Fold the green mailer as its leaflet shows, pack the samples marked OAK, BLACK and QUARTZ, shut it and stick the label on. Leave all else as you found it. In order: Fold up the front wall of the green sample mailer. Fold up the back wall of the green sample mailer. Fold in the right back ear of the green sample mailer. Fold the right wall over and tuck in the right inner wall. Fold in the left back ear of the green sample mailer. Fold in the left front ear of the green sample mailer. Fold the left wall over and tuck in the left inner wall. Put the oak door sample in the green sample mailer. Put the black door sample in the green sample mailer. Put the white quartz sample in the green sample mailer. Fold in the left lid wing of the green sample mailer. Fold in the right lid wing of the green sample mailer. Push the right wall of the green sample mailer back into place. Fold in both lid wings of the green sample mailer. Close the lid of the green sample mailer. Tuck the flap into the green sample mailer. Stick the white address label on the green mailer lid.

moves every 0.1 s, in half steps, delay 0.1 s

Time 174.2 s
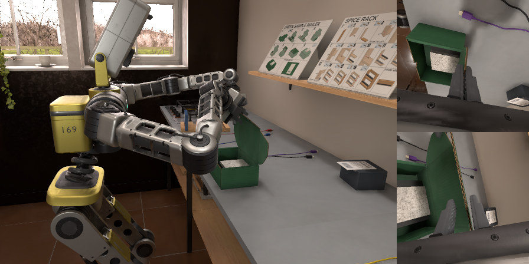C517 R543567521558553562559420513025e502565421 L542586568509591459597500522002e468550607

R480476454498504514500
R473466420498508528505
R488474401494514550500
R514492401491518568503
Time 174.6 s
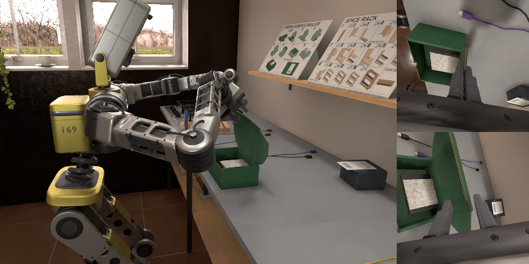C517 R539562509552563558571431511037e500562415 L542586568509591459597500522002e468550607

R534508414487512573500
R548520438486504567500
R556532470487494551500
R559540493487488537500
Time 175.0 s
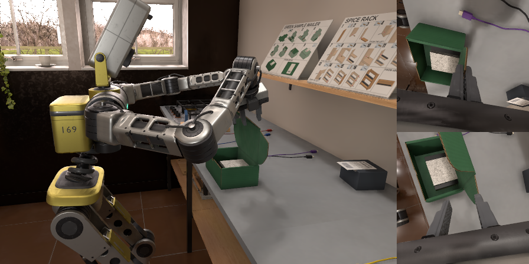C517 R547564492517586548596475510040e500556415 L542586568509591459597500522002e468550607

R557546504487486532493
R544560514491488524500
R530570523493490516491
R512574528496496507500
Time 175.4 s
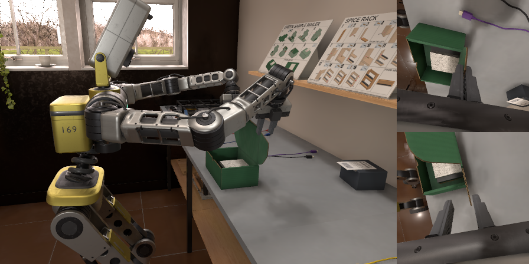C517 R558576494492590542598498521025e507554431 L542586568509591459597500522002e468550607

R499560527499500501491
R498534514
R499510504500500497484
R500500500
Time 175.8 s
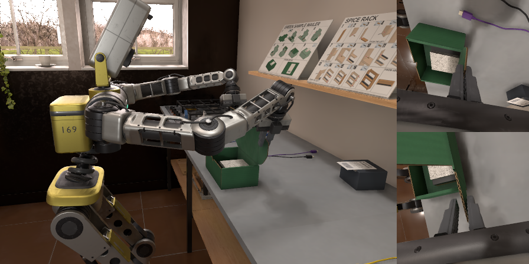C517 R558586498490591541597500523003e508559436 L542586568509591459597500522002e468550607

R500500500500500500500
hold
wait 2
R486500500500536500500e489504456 L489500495499464499500
R470500499501570499500e479516426 L476500488500430497500
